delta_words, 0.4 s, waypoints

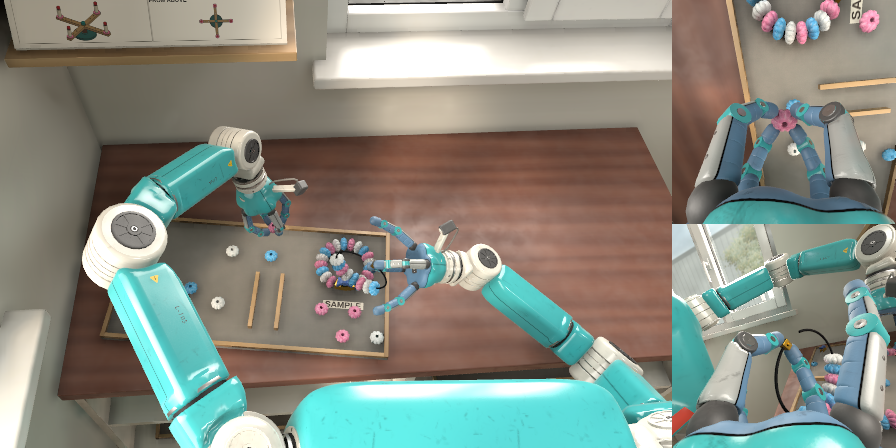R 105 880 530, -91 -35 -21, -41 83 38, 6, tips 0 -9 123, 75 0 122, 0 10 123, -75 0 122. L -83 983 678, 27 96 -8, 57 -22 -79, 20, tips 0 18 123, 17 0 123, 0 -16 123, -17 0 122. Base. Camera 1080, 3 82 57, 100 -4 0

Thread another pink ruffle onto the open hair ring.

R right 0 close 6t500506497i499500500m500491495r500500500 L right 57 up 84 near 56 tipnear 9 cw 8 tipright 31 close 15t500495498i494500498m500506498r506500498 B500500500
